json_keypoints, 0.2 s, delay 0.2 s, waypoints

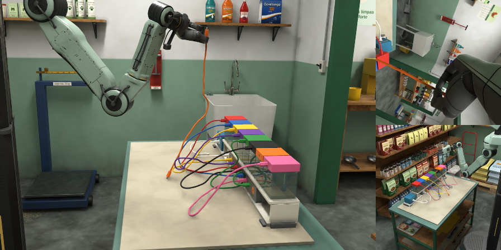R 657 -89 565, 95 -8 -31, 9 100 0, 0, tips 24 46 130, 25 63 132, 8 54 75, -13 52 66. Base. Camera 31 -1440 595, 37 90 -24, 93 -37 2
{"arm": {"points": [543.7, -78.5, 602.1, 656.5, -98.5, 564.9, 658.3, -78.6, 564.9], "thumb": [24.0, 45.9, 129.6], "index": [24.9, 63.2, 132.1], "middle": [8.2, 54.1, 74.8], "ring": [-13.5, 52.5, 66.4]}, "base": [0.0, 0.0, 0.000]}

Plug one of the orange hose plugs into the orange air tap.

{"arm": {"points": [544.3, -78.1, 603.2, 657.2, -98.2, 566.2, 658.9, -78.3, 566.2], "thumb": [24.1, 61.3, 120.5], "index": [28.1, 47.6, 121.5], "middle": [8.2, 54.1, 75.4], "ring": [-13.5, 52.4, 66.5]}, "base": [-0.2, 0.0, 0.001]}
